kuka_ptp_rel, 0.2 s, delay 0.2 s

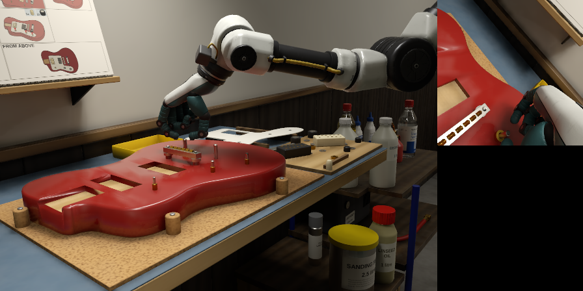R joints 38 4 65 -17 -71 34, 631 -319 73, 1 0 -100, 82 -57 1, 12, tips 18 28 107, 17 66 108, 7 43 74, -10 40 64, -22 39 58. Torso joints 442. Base. Camera 736 479 258, -21 -95 -24, -97 22 -4

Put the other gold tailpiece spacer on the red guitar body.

PTP_REL {A1 0.54, A2 0.06, A3 0.91, A4 0.17, A5 -1.37, A6 -0.50}
GRIP(11.5)
